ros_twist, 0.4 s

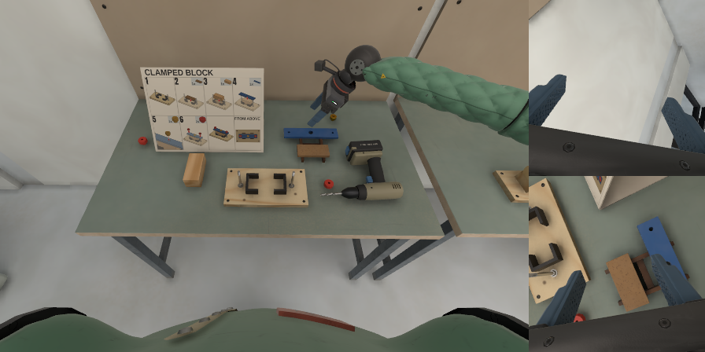R 764 -158 975, 9 46 -88, 98 -22 -2, 76. L 553 744 1417, 62 23 -75, -60 75 -27, 110. Base. Head 0 54. Camera 133 3 1514, 58 0 -82, 0 -100 0

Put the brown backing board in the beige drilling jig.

right_twist: {linear: {x: -0.026, y: -0.050, z: -0.178}, angular: {x: -0.21, y: -0.01, z: 0.41}}
right_gripper: {position: 0.076}
left_twist: {linear: {x: 0.000, y: 0.000, z: 0.000}, angular: {x: 0.00, y: 0.00, z: 0.00}}
left_gripper: {position: 0.110}
cmd_vel: {linear: {x: 0.000, y: 0.000}, angular: {z: 0.000}}
head: {pan: 0.00, tilt: 0.00}
